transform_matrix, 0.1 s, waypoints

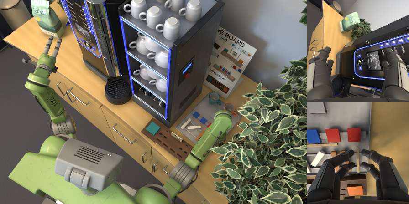R 572 -297 42, 0 0 -100, -26 -97 0, 16, tips 18 -16 147, 18 16 146, -18 16 147, -18 -16 147. L 443 524 440, 74 50 -44, 60 -20 78, 126, tips 18 74 147, 18 -74 147, -18 -74 147, -18 74 147. Base. Camera -19 -275 1493, 39 23 -89, 47 -88 -2
right matrix: 0.965 -0.262 -0.002 0.572 -0.262 -0.965 -0.003 -0.297 -0.001 0.004 -1.000 0.042; gripper: 0.016; thumb: 0.018 -0.016 0.147; index: 0.018 0.016 0.146; middle: -0.018 0.016 0.147; ring: -0.018 -0.016 0.147
left matrix: -0.301 0.596 0.744 0.443 0.842 -0.201 0.501 0.524 0.448 0.777 -0.441 0.440; gripper: 0.126; thumb: 0.018 0.074 0.147; index: 0.018 -0.074 0.147; middle: -0.018 -0.074 0.147; ring: -0.018 0.074 0.147
base: 0.000 0.000 0.000

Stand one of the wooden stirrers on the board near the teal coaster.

right matrix: 0.967 -0.254 0.003 0.572 -0.254 -0.967 -0.003 -0.297 0.004 0.002 -1.000 0.026; thumb: 0.019 -0.016 0.146; index: 0.018 0.015 0.146
left matrix: -0.301 0.596 0.745 0.442 0.842 -0.201 0.501 0.524 0.448 0.778 -0.441 0.440
